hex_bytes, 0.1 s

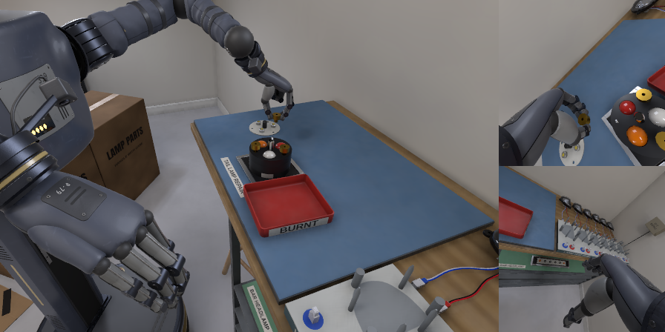R -132 289 195, 0 100 0, 98 0 -18, 96, tips 15 -12 123, 21 106 124, 4 106 125, -13 107 122, -28 104 102. L 80 368 748, -1 100 0, -98 -1 -20, 17, tips 15 -31 124, 24 -62 125, 6 -63 125, -10 -43 56, -22 -42 51. Base. Camera 497, 1 59 81, 100 -1 0

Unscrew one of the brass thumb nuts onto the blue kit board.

8008008008008008000008008008008008008008008008008008008008008008007BF7F18267FF7FD9F8FA4800800800800800800800800800800800800800800800800800800
